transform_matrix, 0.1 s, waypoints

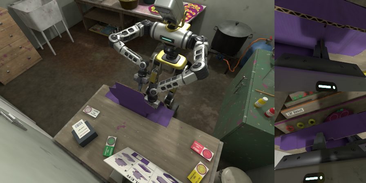R 441 -30 81, 46 9 -88, -7 100 7, 0. L 541 124 35, 30 2 -95, -9 100 0, 2. Base. Camera 983 377 969, -47 -37 -80, -57 82 -5
right matrix: -0.884 -0.066 0.462 0.441 -0.026 0.995 0.092 -0.030 -0.466 0.069 -0.882 0.081; gripper: 0.000
left matrix: -0.950 -0.086 0.301 0.541 -0.083 0.996 0.023 0.124 -0.302 -0.003 -0.953 0.035; gripper: 0.002
base: 0.000 0.000 0.000

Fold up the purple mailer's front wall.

right matrix: -0.883 -0.065 0.465 0.483 -0.025 0.995 0.093 -0.024 -0.469 0.071 -0.880 0.065
left matrix: -0.950 -0.067 0.304 0.541 -0.066 0.998 0.015 0.124 -0.305 -0.006 -0.952 0.025; gripper: 0.000
base: 0.000 0.000 -0.001
